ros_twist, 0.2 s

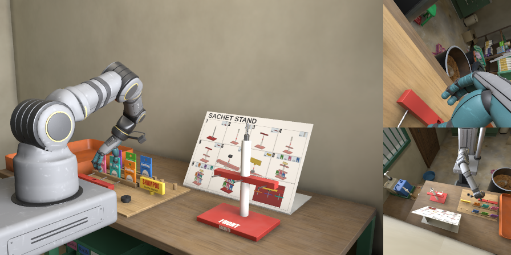R 453 289 88, 16 29 -94, -97 22 -9, 42, tips 13 12 105, 18 67 106, 3 66 105. Base. Camera -361 -738 481, 77 61 -19, 62 -78 1

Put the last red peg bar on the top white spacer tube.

twist: {linear: {x: -0.023, y: 0.118, z: -0.047}, angular: {x: -0.04, y: -0.01, z: 0.48}}
gripper: {position: 0.042}
thumb: {thumb_x: 0.000, thumb_y: 0.000, thumb_z: 0.000}
index: {index_x: 0.000, index_y: 0.000, index_z: 0.000}
middle: {middle_x: 0.000, middle_y: 0.000, middle_z: 0.000}
cmd_vel: {linear: {x: 0.000, y: 0.000}, angular: {z: 0.00}}
